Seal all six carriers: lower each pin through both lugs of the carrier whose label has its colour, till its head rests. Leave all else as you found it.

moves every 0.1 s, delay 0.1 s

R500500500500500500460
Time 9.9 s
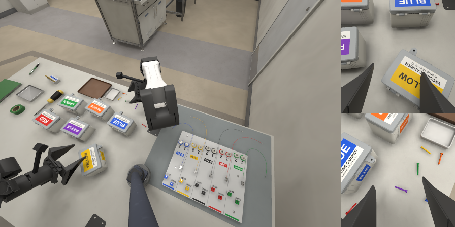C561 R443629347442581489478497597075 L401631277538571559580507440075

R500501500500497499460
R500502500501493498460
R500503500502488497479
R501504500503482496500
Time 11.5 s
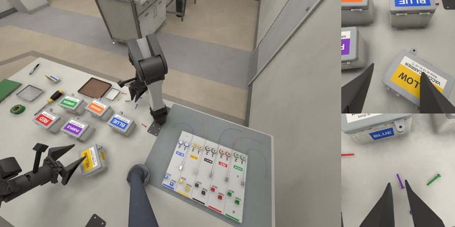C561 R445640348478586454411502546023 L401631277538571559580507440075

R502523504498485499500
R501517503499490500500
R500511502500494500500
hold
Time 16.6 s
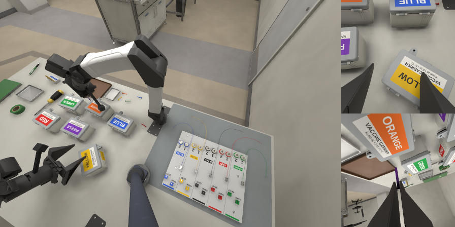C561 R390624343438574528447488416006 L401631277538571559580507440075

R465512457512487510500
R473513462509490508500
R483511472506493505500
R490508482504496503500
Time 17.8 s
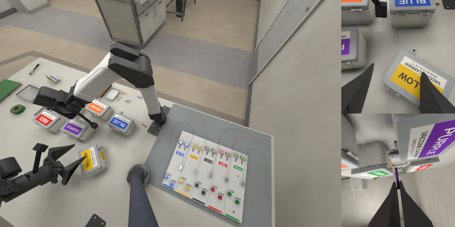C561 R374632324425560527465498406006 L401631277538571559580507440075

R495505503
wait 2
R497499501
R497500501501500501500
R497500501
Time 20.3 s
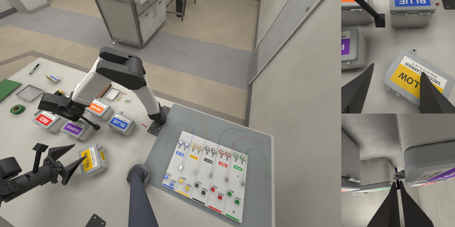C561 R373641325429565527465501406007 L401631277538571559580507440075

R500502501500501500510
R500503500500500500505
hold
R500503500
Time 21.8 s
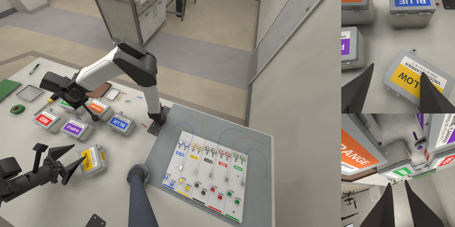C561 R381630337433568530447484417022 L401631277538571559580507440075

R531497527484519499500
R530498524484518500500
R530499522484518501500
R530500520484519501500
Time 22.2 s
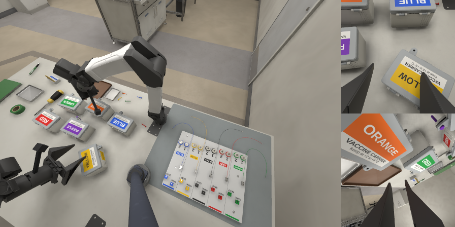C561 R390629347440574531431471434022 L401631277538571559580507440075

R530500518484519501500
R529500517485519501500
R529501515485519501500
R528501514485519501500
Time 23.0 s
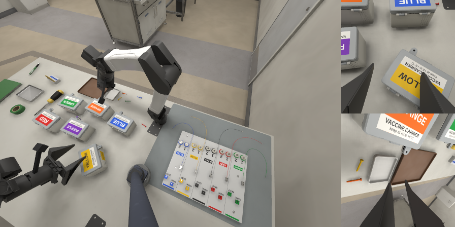C561 R409629358451582528413453484022 L401631277538571559580507440075

R525504507485519502500
R524504506485519503500
R523505505486520503500
R523505504486520503500
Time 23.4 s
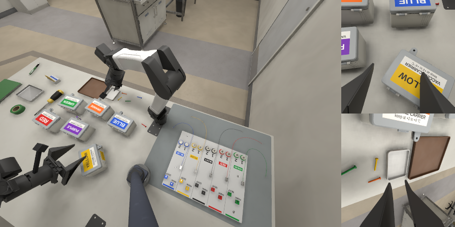C561 R417630361454586524414450512022 L401631277538571559580507440075

R522505504486520503500
R521505504486520503500
R521506503486520503500
R520506502486519504500
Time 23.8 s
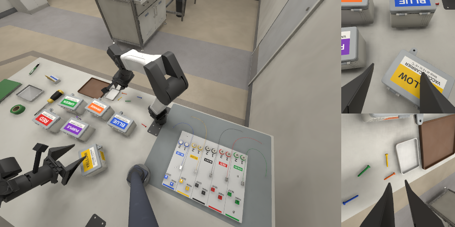C561 R424632363456588521422452540022 L401631277538571559580507440075

R519506502486520504500
R518506502486520504500
R518507502487520504500
R518508502487520504500
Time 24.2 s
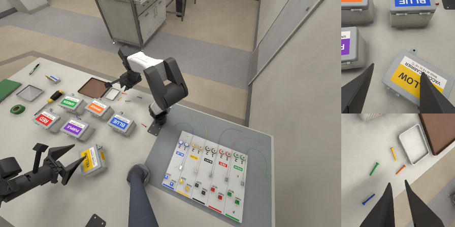C561 R431634365457589517436457564022 L401631277538571559580507440075

R517508501487520504500
R516508501486520504500
R516509500486520505500
R515510500486520505500
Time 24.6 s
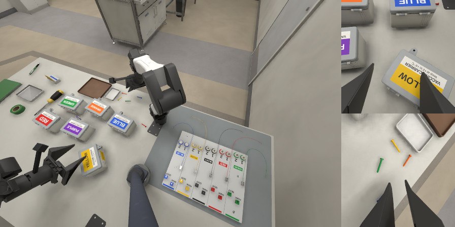C561 R436636366457589514456465583022 L401631277538571559580507440075

R515511500487520505500
R514512500487520505500
R514513499487520505500
R514513499487520505500
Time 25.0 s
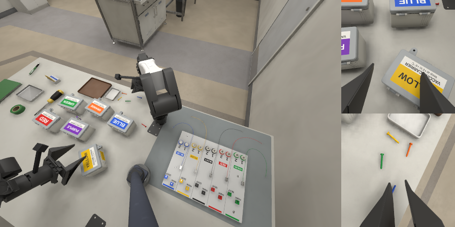C561 R441639366454588512479477595022 L401631277538571559580507440075

R514514500487520505500
R513515500487520505500
R512516500488520505500
R511515499489517505500
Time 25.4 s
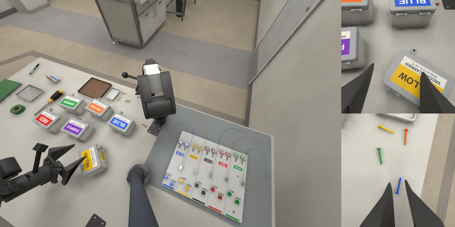C561 R446644366452587509503491600022 L401631277538571559580507440075

R509513499491514504500
R507509499494510503500
R504507499496507502500
hold
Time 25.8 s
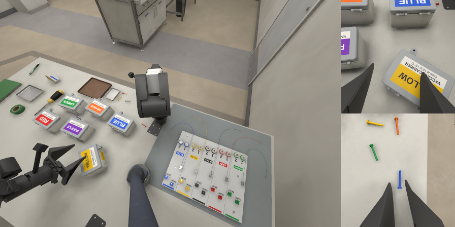C561 R449648366450586509521502598022 L401631277538571559580507440075

hold
hold
R500509499499500500500
R501516499498499499500
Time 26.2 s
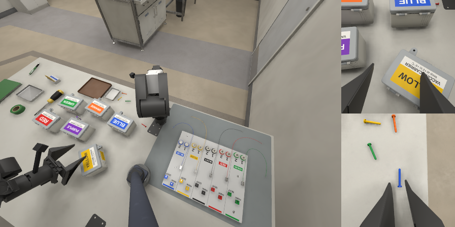C561 R450649366450586509523504597022 L401631277538571559580507440075

R501520498
R501518498499499499500
R501514498500499499500
R500510498
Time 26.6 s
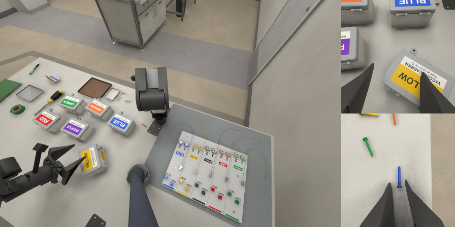C561 R450655366450586507522505597022 L401631277538571559580507440075

hold
R501506499500500499478
hold
hold
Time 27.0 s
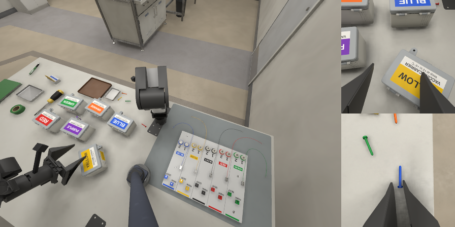C561 R450656365450586506522506597007 L401631277538571559580507440075

hold
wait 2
R501496499500500499500
R500486499501499500500
R497473501507495500500
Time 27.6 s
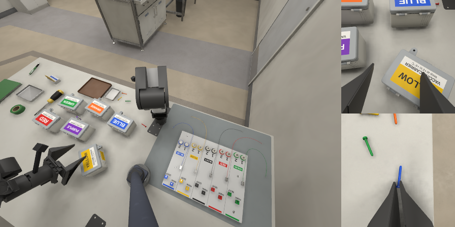C561 R450655365449586506522506597007 L401631277538571559580507440075

R493464505513490502500
R491460505517487503500
R489461501518485503500
R489462497518484502500
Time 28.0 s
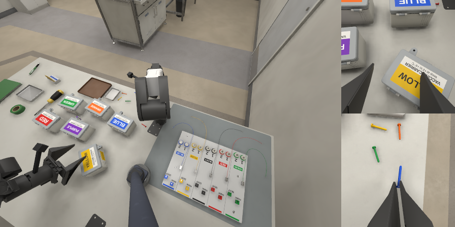C561 R448644366447584513511492599007 L401631277538571559580507440075

R490462494518483502500
R491463492518483502500
R492464489518484502500
R492466487518484502500
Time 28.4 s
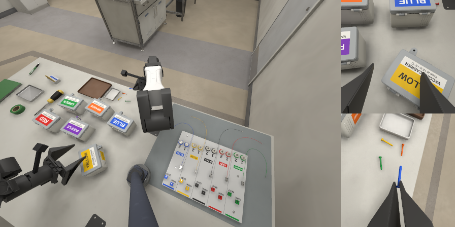C561 R444632364442579519493472596007 L401631277538571559580507440075

R493468486518484501500
R494469485517483501500
R494470483517483501500
R495472482517483501500
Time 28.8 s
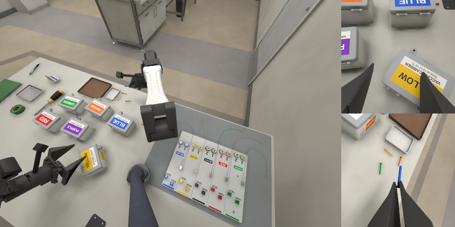C561 R442622360438574524476453585007 L401631277538571559580507440075

R496474481518483500500
R497475480518483500500
R497476479518483500500
R498477479517483501500
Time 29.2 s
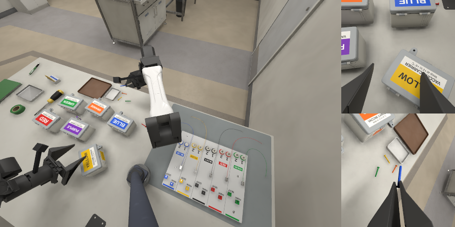C561 R441614354433569526461437567007 L401631277538571559580507440075

R499478478517483501500
R500480478517483500500
R501482478518484500500
R501483478518483500500
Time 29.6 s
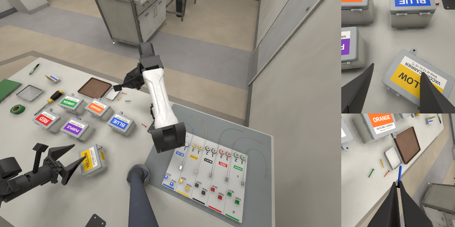C561 R441607347428564527450426545007 L401631277538571559580507440075

R502484479518483500500
R503485480518483500500
R503486480518483500500
R504487480518483500500
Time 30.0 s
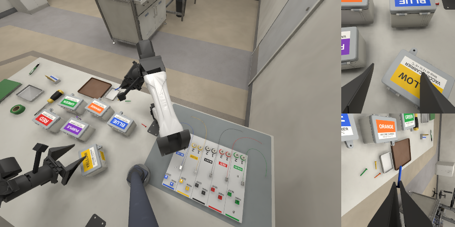C561 R442602341424559526444419518007 L401631277538571559580507440075

R504488481518483499500
R504489482518484499500
R504490482518483500500
R505491483518484500500
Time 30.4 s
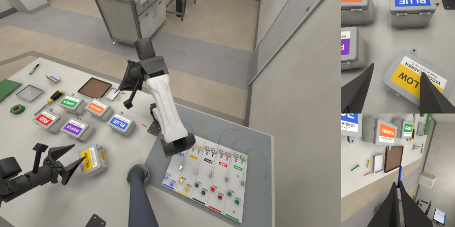C561 R443599335420555524442419490007 L401631277538571559580507440075

R505492485518484500500
R505492485518483500500
R505493486518483500500
R505494487518483500500
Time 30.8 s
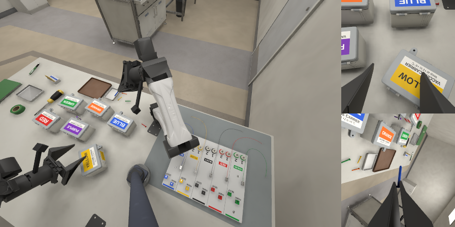C561 R445596331416551520445425464007 L401631277538571559580507440075

R504494489518484500500
R504495490518484500500
R503495491519484501500
R503496494519485501500
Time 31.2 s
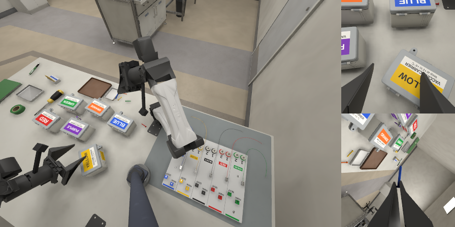C561 R446595328413548514454435439007 L401631277538571559580507440075

R502496495519485501500
R501496497519485501500
R501496498520486501500
R500497501520487501500
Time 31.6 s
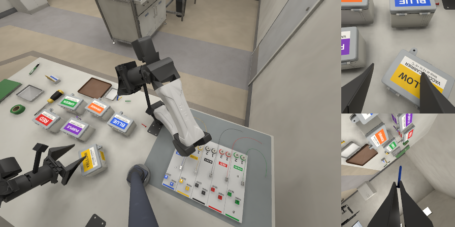C561 R447595325411545507468450419007 L401631277538571559580507440075

R499497501520486502500
R497498503520486502500
R497501504519487501500
R496503504519487501500
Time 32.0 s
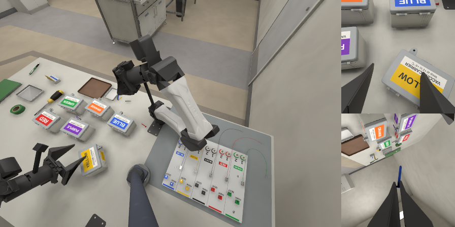C561 R447594325409542501485470406007 L401631277538571559580507440075

R495504504518487501500
R496503504513491501500
hold
hold
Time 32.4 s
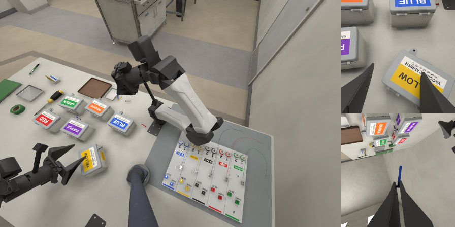C561 R445595326409542496498487401007 L401631277538571559580507440075

hold
R496503503507495501500
R492505504513490501500
R489509505517486501500
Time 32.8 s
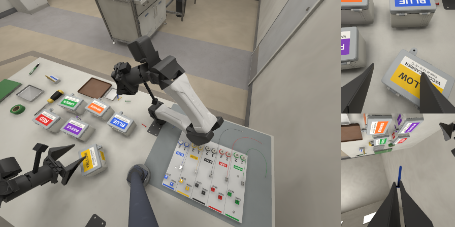C561 R445595327409541495501491400007 L401631277538571559580507440075

R487512506518485501500
R484517508518486501500
R482523509518485500500
R480532509518485499500
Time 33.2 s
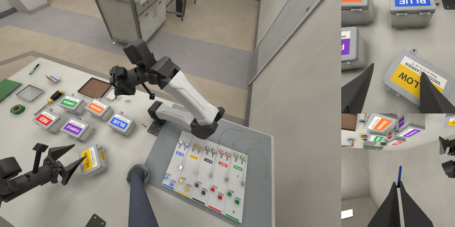C561 R440599328410542487520512403007 L401631277538571559580507440075

R480542510517485499500
R481553508515486498500
R483560506512488497500
R488558503507491496500
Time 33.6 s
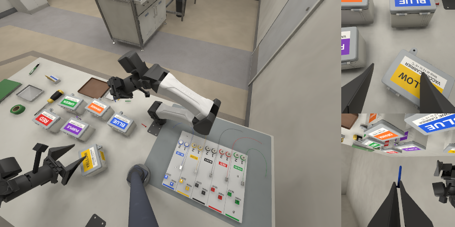C561 R434614331413546480536530412007 L401631277538571559580507440075

R494550502504494496500
R498535501502497497500
R499523499501498498500
R500513499
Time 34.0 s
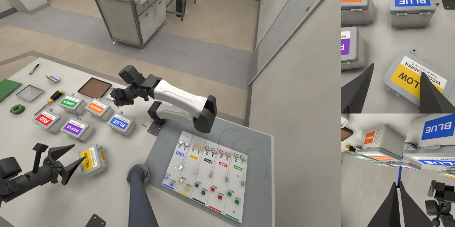C561 R431629332417550477543532416007 L401631277538571559580507440075

hold
hold
hold
R499506499498499497500
R499510499497499495500
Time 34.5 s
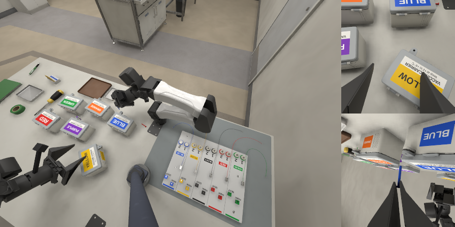C561 R431631332417551477543532416007 L401631277538571559580507440075

R499511498496498494500
R500508498497499496500
R499505498498499498500
hold
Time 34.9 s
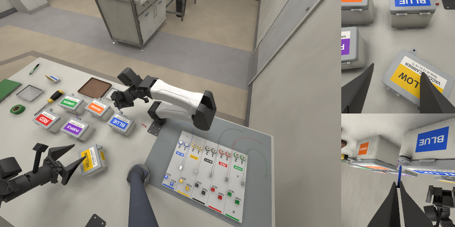C561 R431634331420555474546526415007 L401631277538571559580507440075

hold
hold
R501505499499500498500
R501508499498499496500
R501510499497499495500
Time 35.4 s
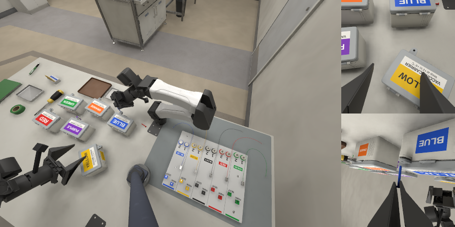C561 R431634331421555473546525415007 L401631277538571559580507440075

R501510498497499495500
R501507499
R501504500499500498500
hold
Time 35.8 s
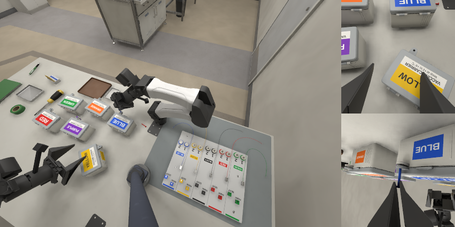C561 R431637331424558472548521415007 L401631277538571559580507440075

hold
R500507500498500497509
R500512500497499494500
R500514499497499493509
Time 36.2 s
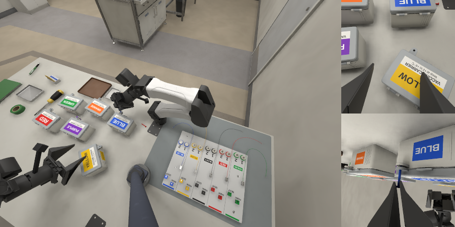C561 R431638331425559471548520415007 L401631277538571559580507440075

R500513499497499494500
R500508500
hold
hold
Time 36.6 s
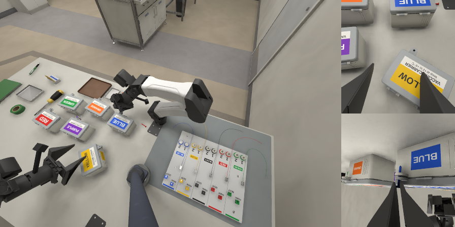C561 R431641331429563469550514414007 L401631277538571559580507440075

R501504499500499499510
R501504500500499499505
hold
R503504499499500498500
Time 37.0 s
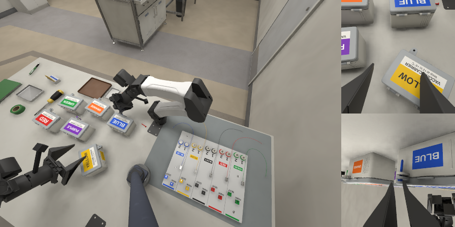C561 R430641331429562468550515415012 L401631277538571559580507440075

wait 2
R503494499
R503486500499502499500
R501485510498508497500
R498489520497513495510
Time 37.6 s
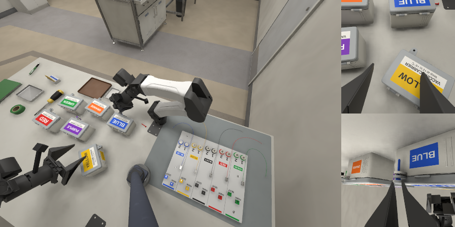C561 R431639331429563468550514415012 L401631277538571559580507440075

R497494529497517493500
R497499533496519492500
R498506534496519491500
R498512535495519491500
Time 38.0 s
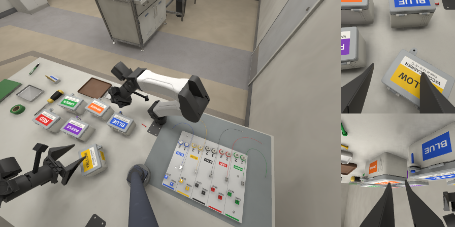C561 R430637339429567478536507407022 L401631277538571559580507440075

R499518536495519491500
R500522536495518491500
R501524532496516492500
R501525527496513493500
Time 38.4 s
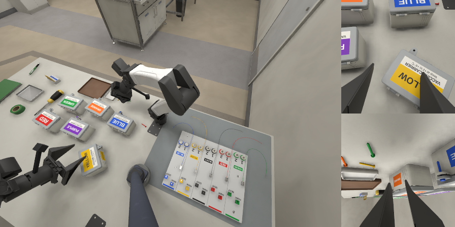C561 R430642350433574489515499401022 L401631277538571559580507440075

R501521519498509496500
R502516512498506497500
R502510506
hold
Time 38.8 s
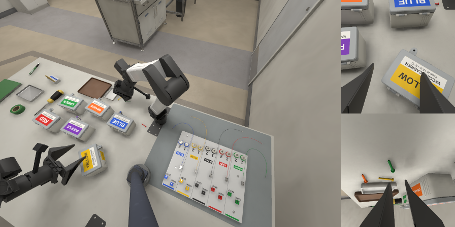C561 R430649358437577494503495400022 L401631277538571559580507440075

R502504500
hold
R501503500500501499500
R501509501
